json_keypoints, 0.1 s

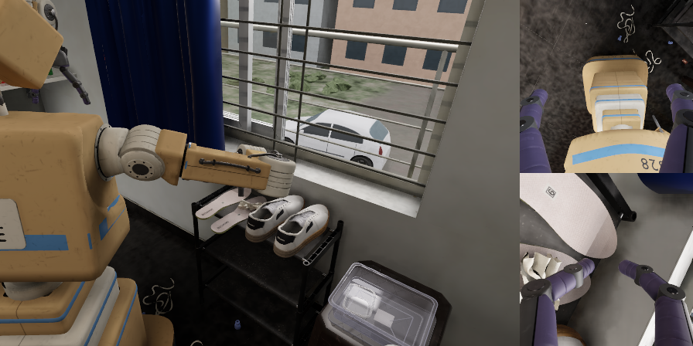R 496 -484 618, 69 -2 -72, 72 -5 69, 26, tips 0 -21 146, 0 21 147. L 405 55 962, 0 0 -100, 0 -100 0, 126, tips 0 75 146, 0 -74 147. Base. Camera -588 -486 1268, 87 -5 -48, -4 -100 3
{"right": {"points": [412.8, -482.0, 704.6, 479.5, -483.2, 602.2, 512.6, -485.5, 634.2], "thumb": [0.0, -21.5, 145.7], "index": [0.0, 21.2, 146.7]}, "left": {"points": [405.6, 54.3, 1081.8, 405.2, -18.4, 961.6, 405.4, 127.7, 962.0], "thumb": [0.0, 74.6, 146.0], "index": [0.0, -74.1, 146.5]}, "base": [0.0, 0.0, 0.000]}

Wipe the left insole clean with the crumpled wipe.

{"right": {"points": [415.4, -492.8, 712.8, 463.3, -494.9, 600.3, 501.6, -499.2, 626.3], "thumb": [0.0, -21.3, 145.3], "index": [0.0, 21.7, 145.9]}, "left": {"points": [405.6, 54.4, 1081.7, 405.3, -18.4, 961.6, 405.4, 127.7, 961.9]}}
